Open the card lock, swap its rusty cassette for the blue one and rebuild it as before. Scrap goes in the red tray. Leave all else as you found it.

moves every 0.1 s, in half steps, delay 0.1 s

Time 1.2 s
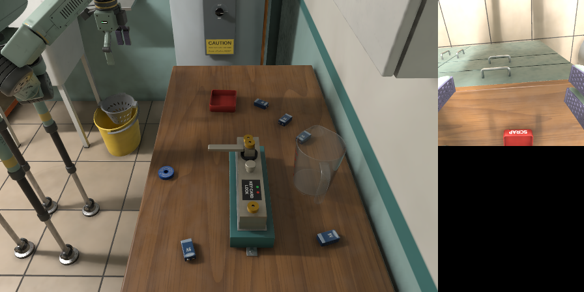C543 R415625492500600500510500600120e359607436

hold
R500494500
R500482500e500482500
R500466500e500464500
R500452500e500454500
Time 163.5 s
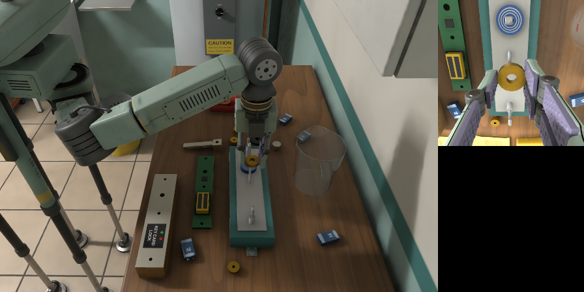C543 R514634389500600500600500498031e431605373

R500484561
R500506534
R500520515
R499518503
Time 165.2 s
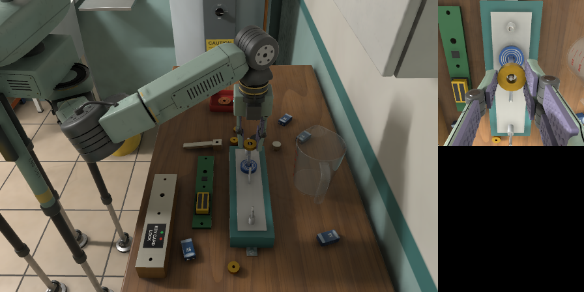C543 R514637402500600500600500499031e434605374

R500510500
hold
hold
hold
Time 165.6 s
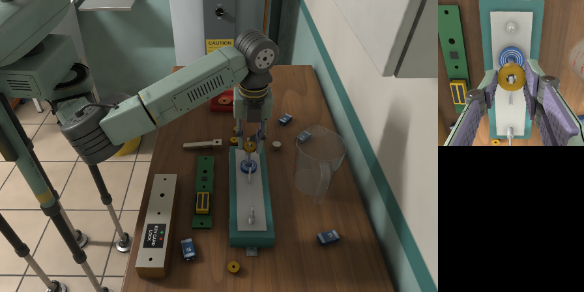C543 R514639402500600500600500499031e433606374

R500514500
R500528500
R500540500
R500544500
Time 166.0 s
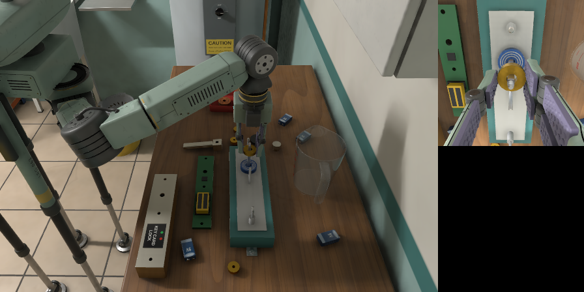C543 R514643402500600500600500499031e433608373

R500546500
R500542500
R500532500
R500522500
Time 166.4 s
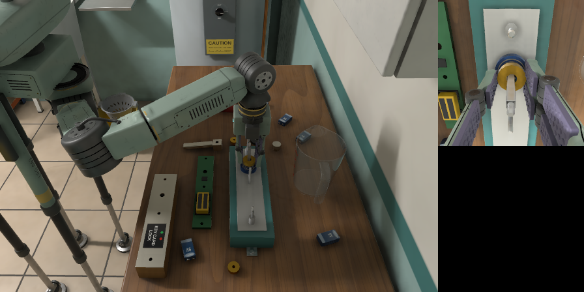C543 R514652402500600500600500499031e433612370

R500510500
hold
hold
R500500500500500500515
hold
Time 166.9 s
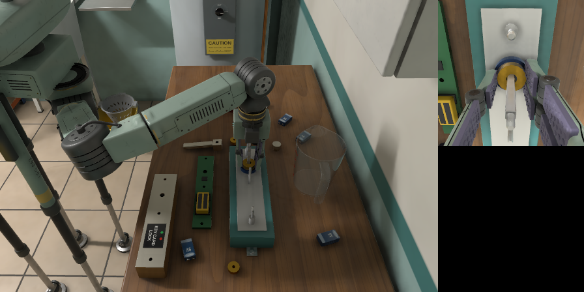C543 R514654402500600500600500499031e432614370

hold
hold
hold
hold
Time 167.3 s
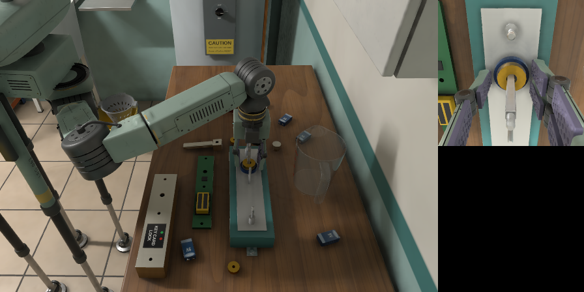C543 R514654402500600500600500499046e432614370

R500490500
R500470500
R500450500
R500438500
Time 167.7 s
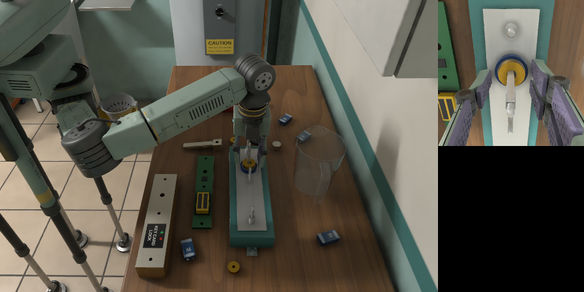C543 R514650402500600500600500499046e433612370

R500434500
R500432500
R484440495500500500514
R460452485
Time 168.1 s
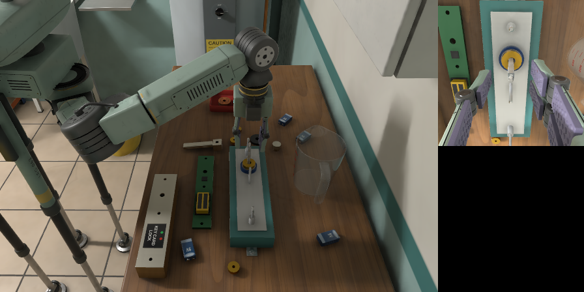C543 R514636402500600500600500499046e433606374

R438484475
R426520470
R426556470
R433578473
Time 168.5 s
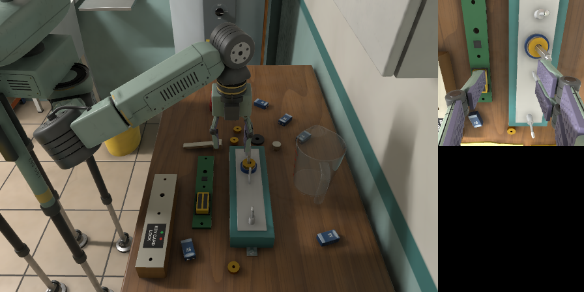C543 R500635397501600500600499499060e423605369

R438592475
R445594477e432542469
R453580483e436514482
R467558487e450496493
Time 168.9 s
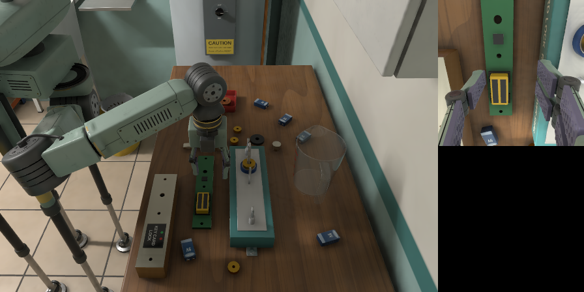C543 R488654392500600500600500499060e408614361

R481532493
R492514496
hold
hold
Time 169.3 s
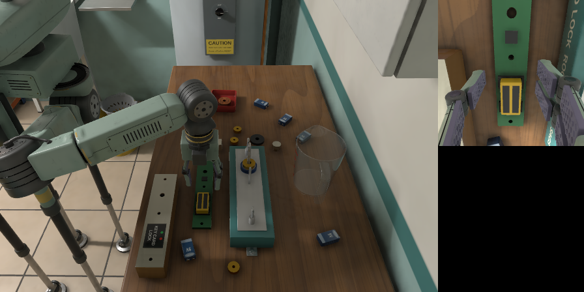C543 R484660390500600500600500499060e401614359

hold
R501512502
R501524502
R501532502
R500532500
